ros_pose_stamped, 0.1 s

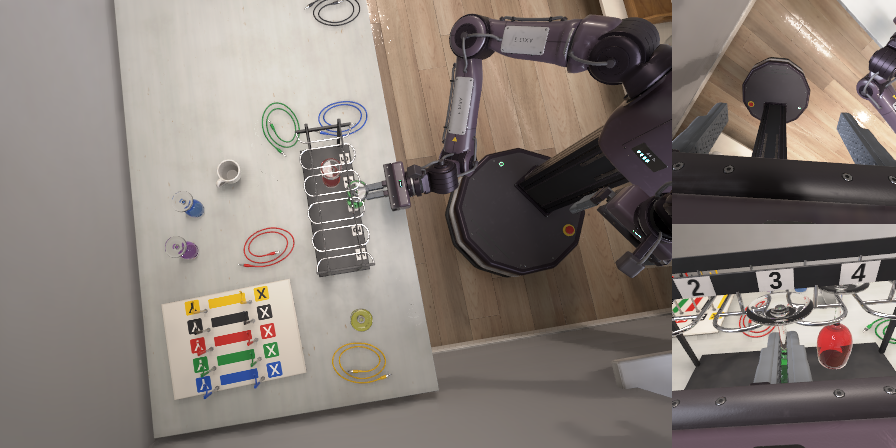R 568 -403 136, 81 -54 -21, -55 -83 0, 6. L 375 -29 476, 0 0 -100, 0 -100 0, 110. Base. Camera 778 -264 1220, -11 -11 -99, -73 68 0
right_pose: {position: {x: 0.5681, y: -0.4032, z: 0.1357}, orientation: {x: 0.746, y: -0.224, z: 0.601, w: 0.182}}
right_gripper: {position: 0.0057}
left_pose: {position: {x: 0.3746, y: -0.0294, z: 0.4755}, orientation: {x: -1.000, y: 0.000, z: 0.001, w: 0.001}}
left_gripper: {position: 0.1100}
base: {forward: 0.0000, left: 0.0000, turn_left: 0.000}

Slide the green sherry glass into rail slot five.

right_pose: {position: {x: 0.5458, y: -0.3884, z: 0.1354}, orientation: {x: 0.746, y: -0.213, z: 0.605, w: 0.176}}
right_gripper: {position: 0.0000}
left_pose: {position: {x: 0.3747, y: -0.0296, z: 0.4754}, orientation: {x: -1.000, y: 0.000, z: 0.001, w: 0.000}}
base: {forward: 0.0000, left: 0.0001, turn_left: 0.000}
